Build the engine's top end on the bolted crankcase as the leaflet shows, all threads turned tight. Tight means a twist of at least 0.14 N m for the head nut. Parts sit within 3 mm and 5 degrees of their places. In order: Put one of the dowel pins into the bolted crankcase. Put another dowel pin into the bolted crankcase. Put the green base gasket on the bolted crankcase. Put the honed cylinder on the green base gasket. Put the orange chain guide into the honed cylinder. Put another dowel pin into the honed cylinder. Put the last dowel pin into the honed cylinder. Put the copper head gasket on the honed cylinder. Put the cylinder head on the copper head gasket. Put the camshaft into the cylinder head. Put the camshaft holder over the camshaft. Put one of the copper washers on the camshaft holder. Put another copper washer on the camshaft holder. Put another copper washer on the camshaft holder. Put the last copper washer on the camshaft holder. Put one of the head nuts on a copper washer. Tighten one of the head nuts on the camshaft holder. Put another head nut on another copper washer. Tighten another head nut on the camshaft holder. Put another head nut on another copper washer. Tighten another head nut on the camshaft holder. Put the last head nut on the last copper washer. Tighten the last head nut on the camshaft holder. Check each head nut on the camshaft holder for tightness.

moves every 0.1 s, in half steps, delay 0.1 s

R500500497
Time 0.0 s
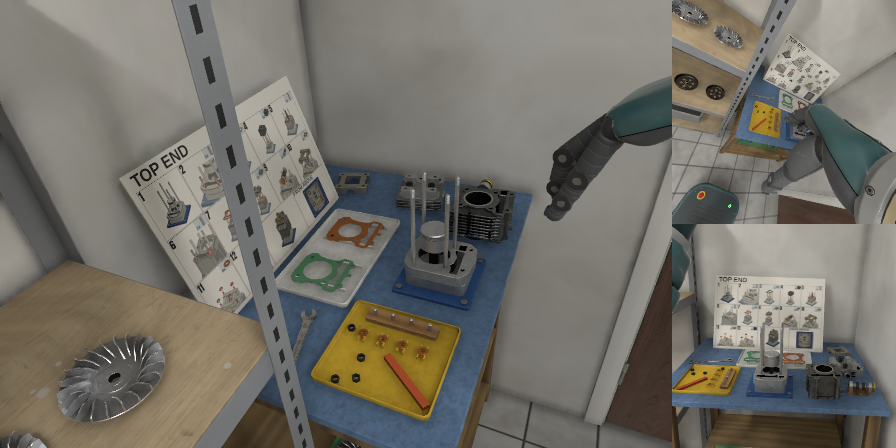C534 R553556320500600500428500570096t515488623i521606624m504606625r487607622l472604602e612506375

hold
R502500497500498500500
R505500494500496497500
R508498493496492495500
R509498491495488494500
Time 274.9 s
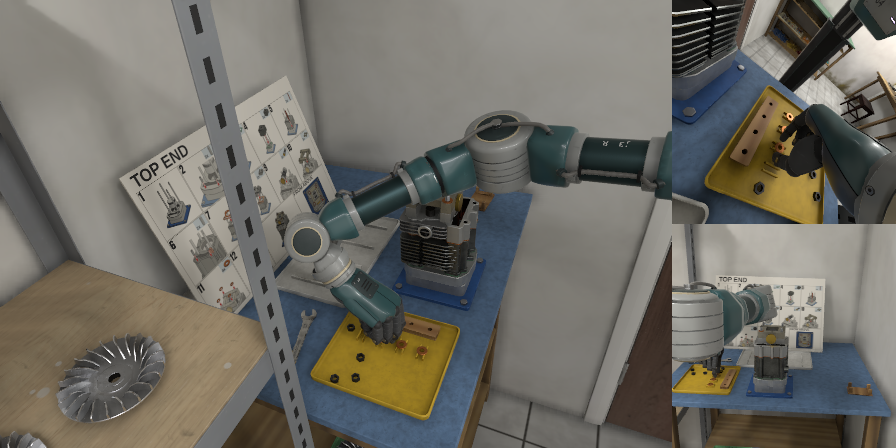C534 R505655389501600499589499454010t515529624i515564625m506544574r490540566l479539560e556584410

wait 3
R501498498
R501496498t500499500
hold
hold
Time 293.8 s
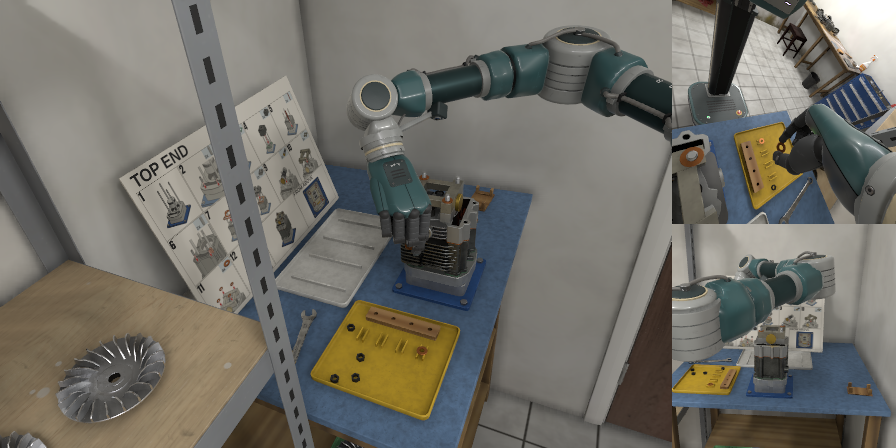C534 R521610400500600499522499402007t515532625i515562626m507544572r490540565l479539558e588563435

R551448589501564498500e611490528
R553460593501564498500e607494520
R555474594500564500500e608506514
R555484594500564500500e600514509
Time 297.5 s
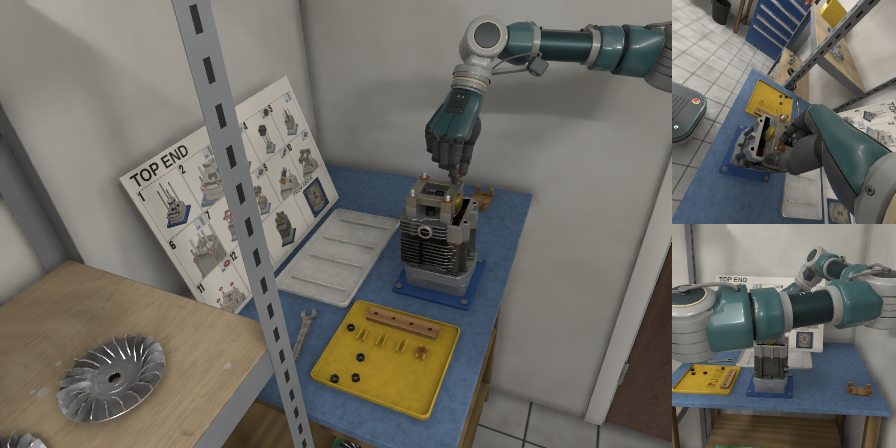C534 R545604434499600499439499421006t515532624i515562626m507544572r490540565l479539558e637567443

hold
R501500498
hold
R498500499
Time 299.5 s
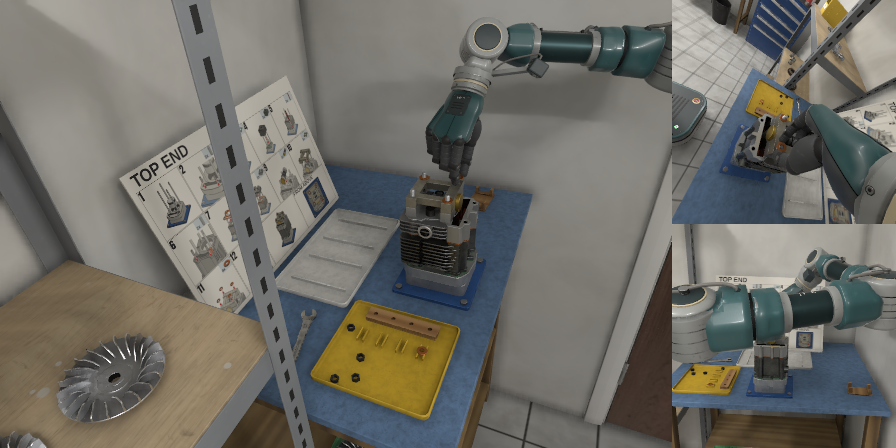C534 R546605434499600499439499421006t515532624i515562626m507544572r490540565l479539558e637567443

hold
hold
Rt500501500i500499500
Rt501500500i500501500
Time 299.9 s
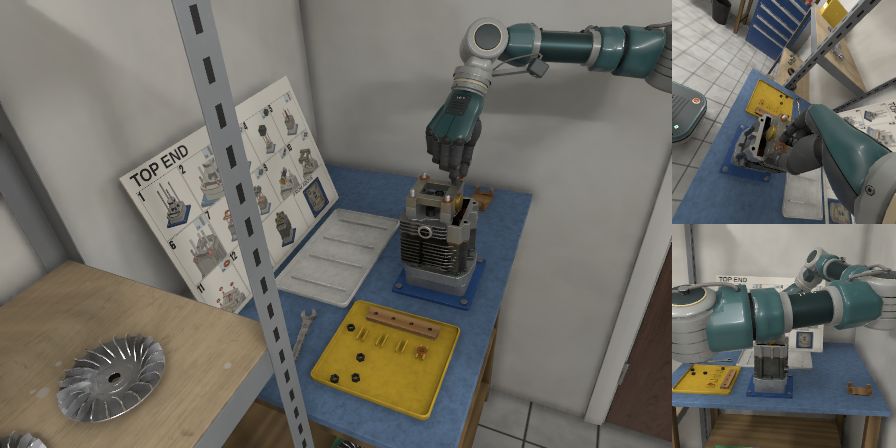C534 R546605434499600499439499421006t515532624i515562626m507544572r490540565l479539558e637567443

Rt501499500
Rt501498500i500502500
Rt500497500i499503500
Ri500502500
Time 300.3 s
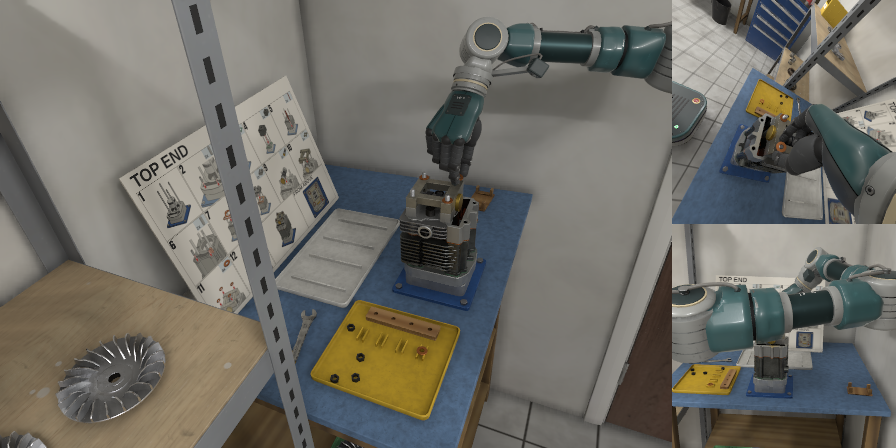C534 R546605434499600499439499421008t515530625i515563626m507544572r490540565l479539558e637567443

Ri500502500m500500501l500500501
Ri500501500r500500501
R501488496
R502476497m500500501
R502474497
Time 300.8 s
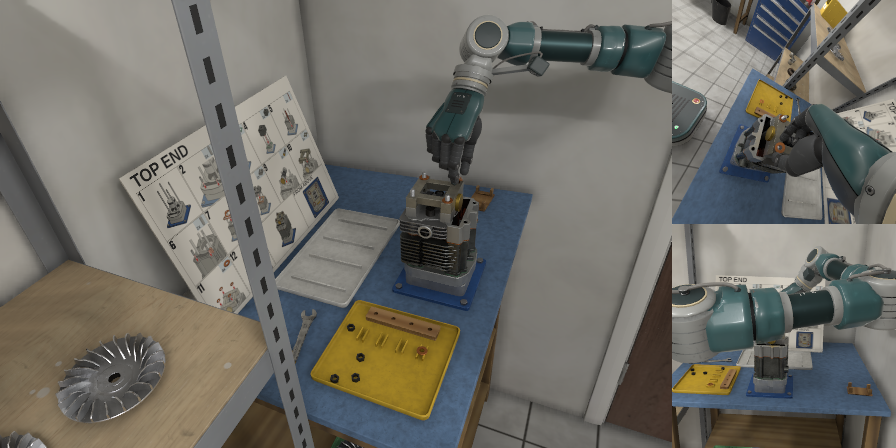C534 R546603434499600499439499421011t515529625i515566626m507544573r490540566l478539559e637567443

R499480497
R499488497
hold
hold
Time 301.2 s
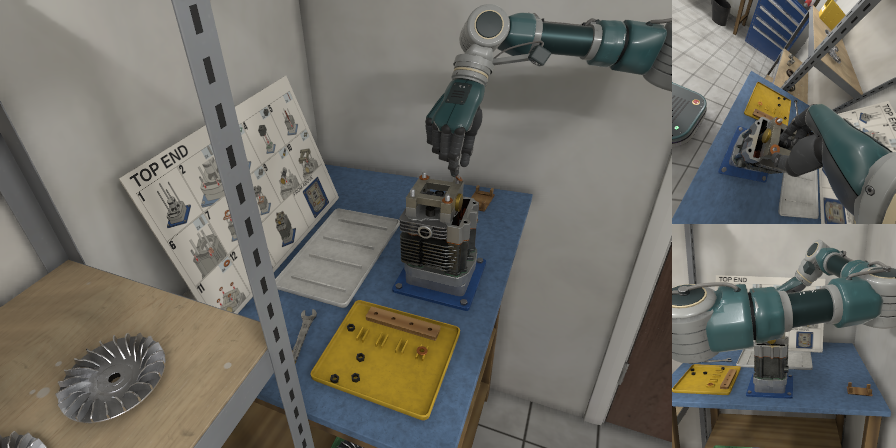C534 R546600434499600499439499421011t515529625i515566626m507544574r490540566l478539559e637566443

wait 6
R501502510
R498506521
R499508516
R501508503
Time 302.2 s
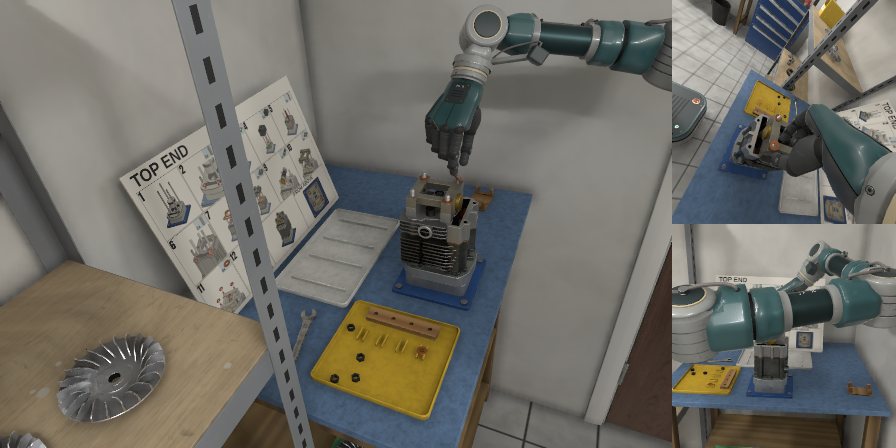C534 R545601437499600499439499421011t515529625i515566626m507544574r490540566l478539559e636566443

R501506496
R501504496
R502504497e500496500
R502504497e500496500
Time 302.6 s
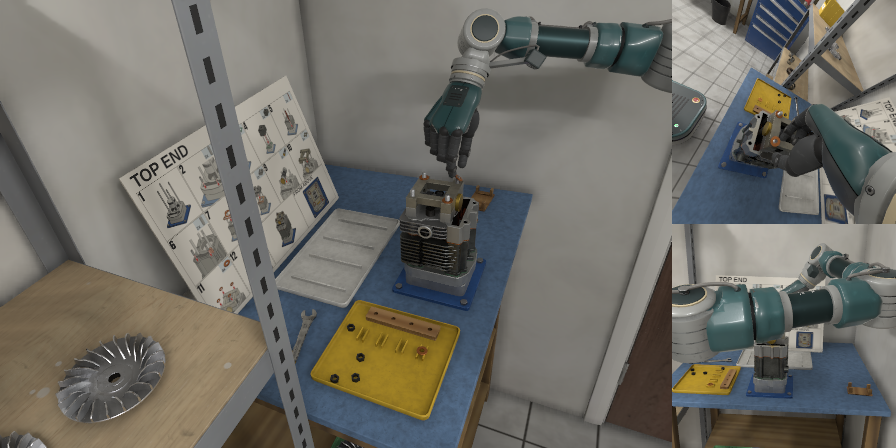C534 R545602437499600499439499421011t515529625i515566626m507544574r490540566l478539559e636567443

Ri500499500e500500500
R501500498
R501488498
R502480497i500498499
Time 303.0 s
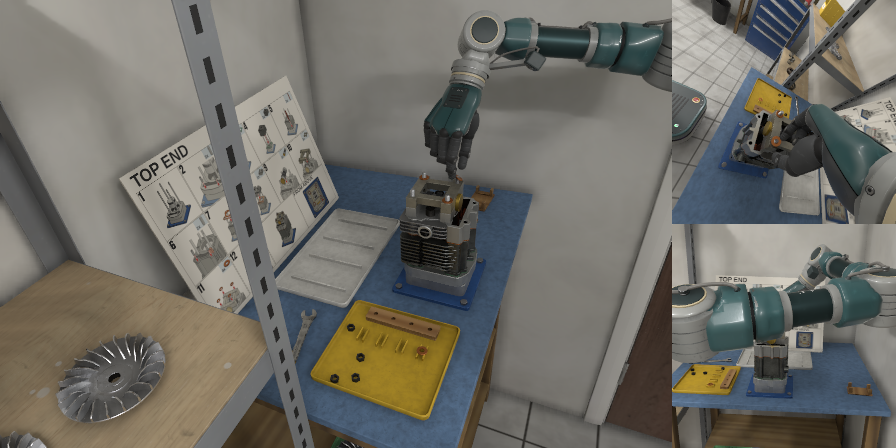C534 R545603437499600499439499421012t515528625i515566626m507544574r490540566l478539559e636566443

R501482496i500499499
hold
Ri500501500
hold
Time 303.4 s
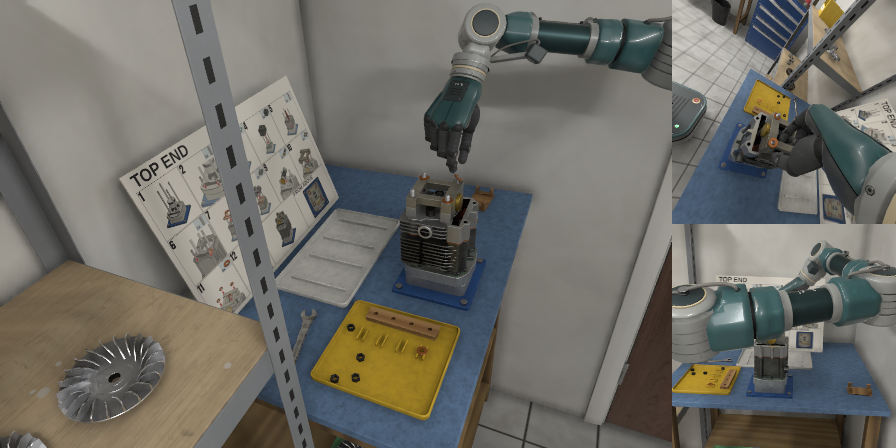C534 R545600437499600499439499421011t515528625i515564625m507544574r490540566l478539559e636565443

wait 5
R504502501
R508506503
R506506502
R504506498
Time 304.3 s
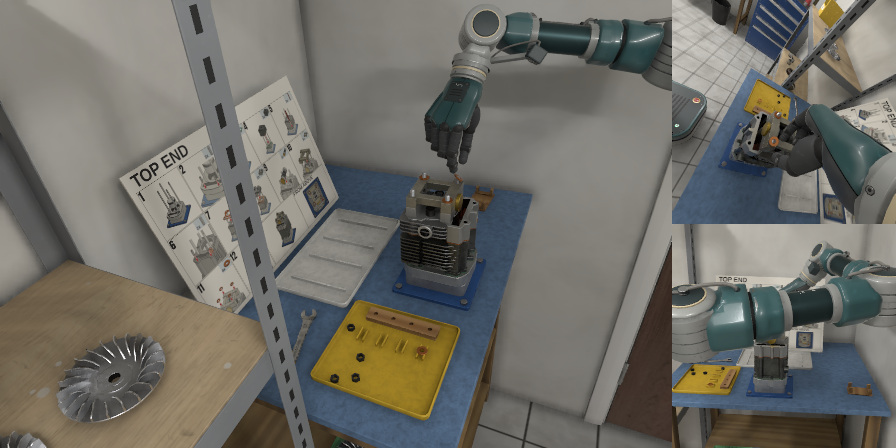C534 R546601438499600499439499421011t515528625i515565625m507544574r490540566l478539559e636566443

R501504496
R499504497
R499504497
R499504497
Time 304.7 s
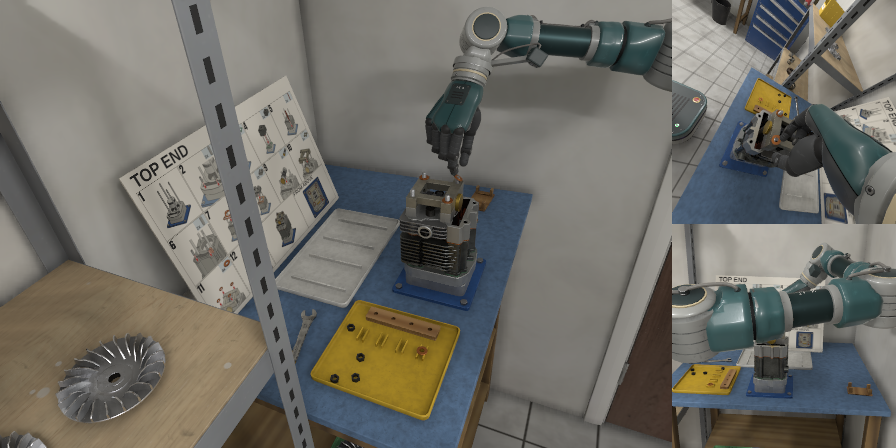C534 R546602438499600499439499421011t515528625i515565625m507544574r490540566l478539559e637566443

R499504497
R499502497
R498502499
R497502498
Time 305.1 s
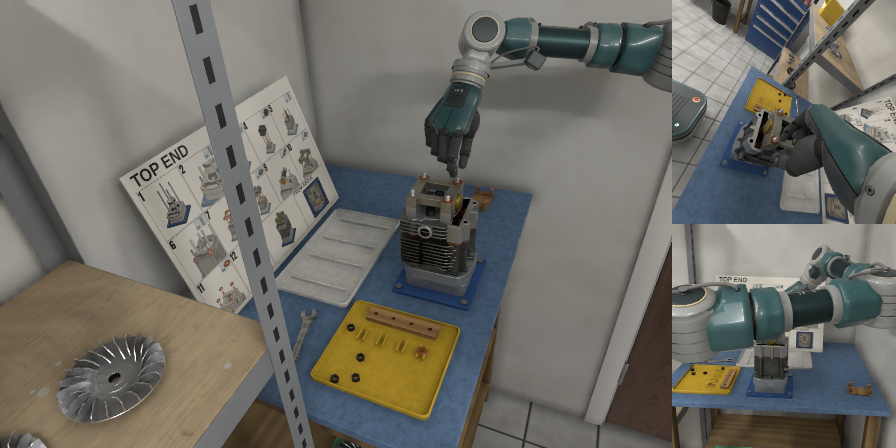C534 R546603438499600499439499421011t515528625i515565625m507544574r490540566l478539559e636566443

hold
hold
R501492498
R501484498
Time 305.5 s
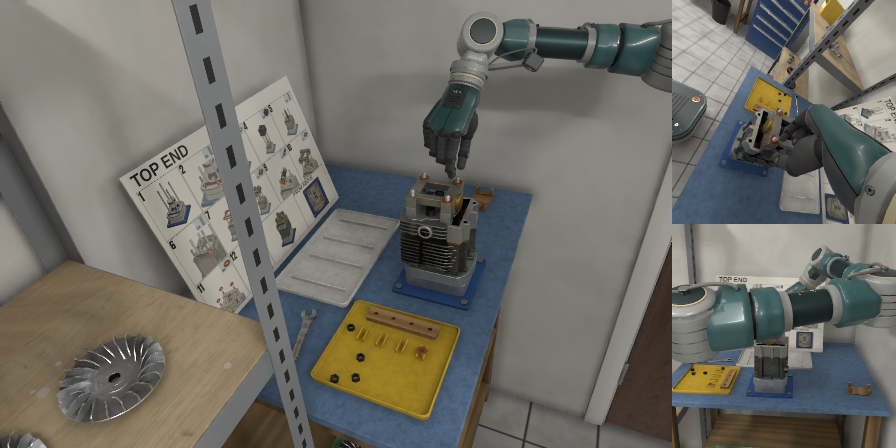C534 R545603438499600499439499421011t515528625i515565625m507544574r490540566l478539559e636566443

R499476497
R501474496
R501482496
hold
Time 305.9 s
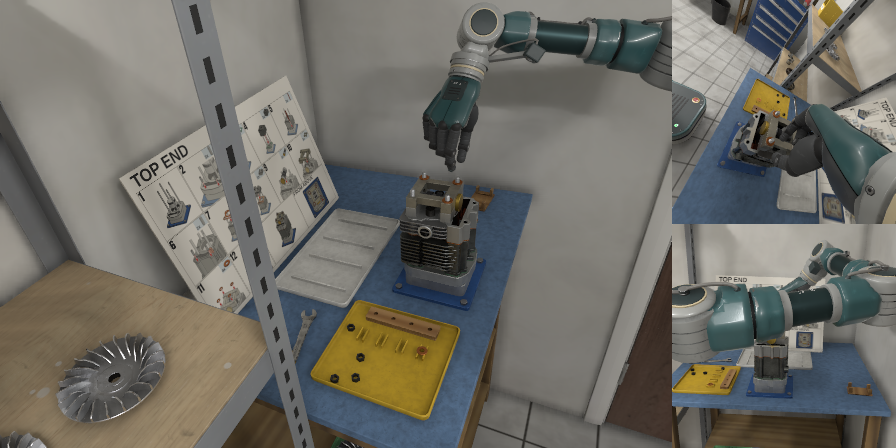C534 R545600438499600499439499421011t515528625i515565625m507544574r490540566l478539559e635566443

hold
hold
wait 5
R513492480500488500500
R523488458500474500500
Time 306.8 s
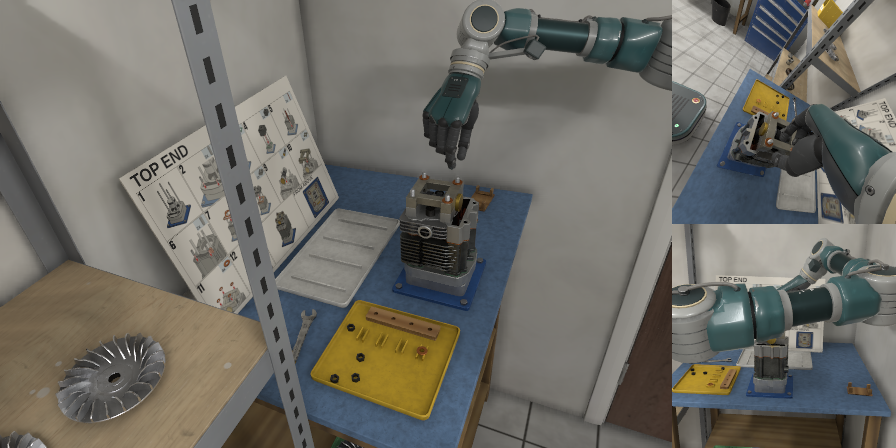C534 R545599438499600499439499421011t515528625i515565625m507544574r490540566l478539559e635565443

R511490426500460500500e486486500
R489500401500448500500
R468510392500442500500
R459522396498442499500
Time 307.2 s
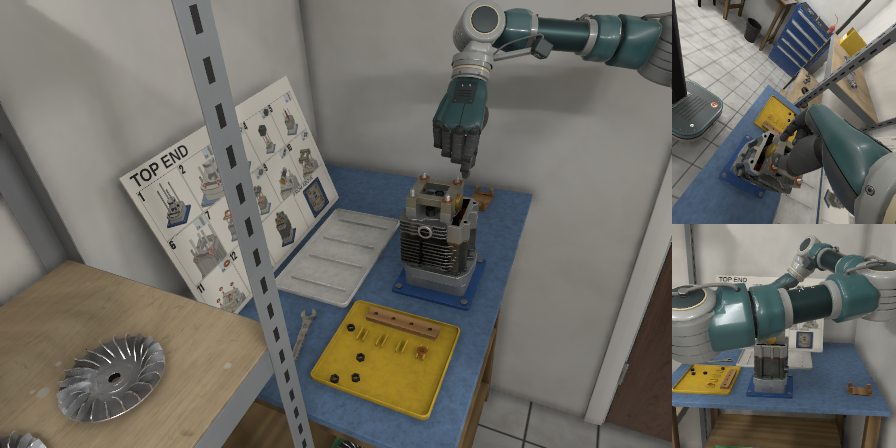C534 R547597424499600499463499407011t515528625i515565625m507544574r490540566l478539559e632563443

R453532401498444499500e400488496
R449540406498444499500e392490488
R449546411499442502500e390500482
R450554416499442502500e385512474
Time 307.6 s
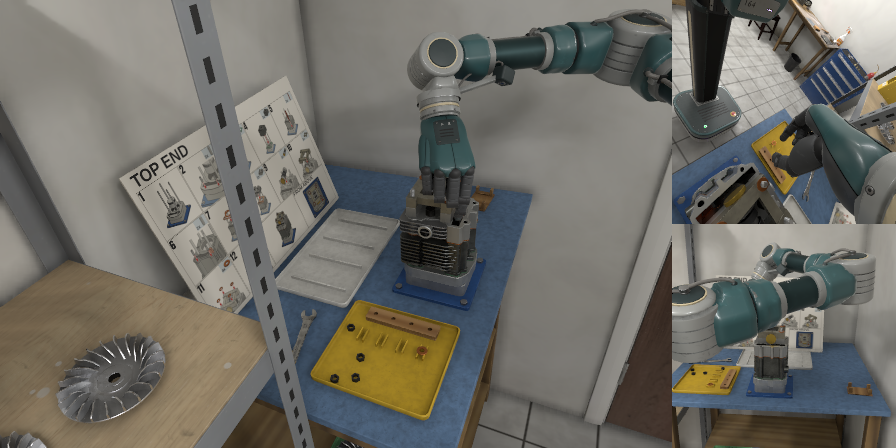C534 R537604403501600499505499400011t515528625i515565625m507544574r490540566l478539559e610560442

R451562422499444502500e390518467
R454570428500444500500e392524460
R458580436500444500500e397532453
R463590444500442500500e403544447
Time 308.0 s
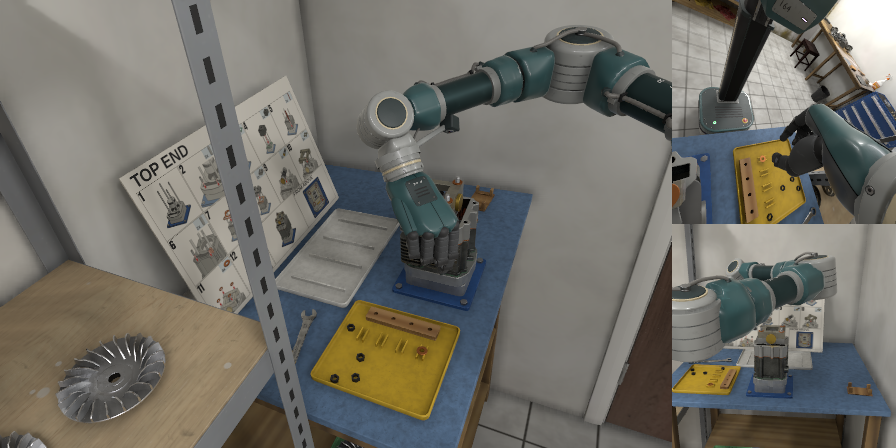C534 R526617387501600499546499411011t515528625i515565625m507544574r490540566l478539559e586563434

R471598457499442502500e417548447
R479600467499444502500e429550448
R489586481500454500500e448544458
R496566488502464501500
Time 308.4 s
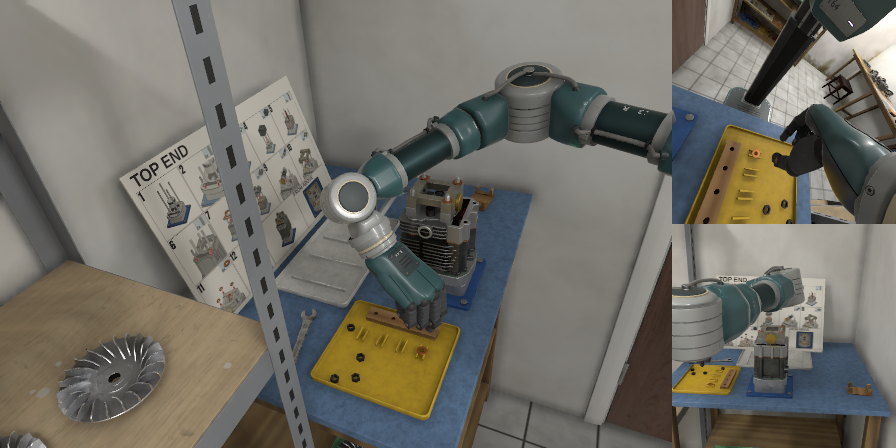C534 R519638378501600499579498439011t515528625i515565625m507544574r490540566l478539559e568573423

R501540496502478501500
R499516497
R501506498500498500500
hold
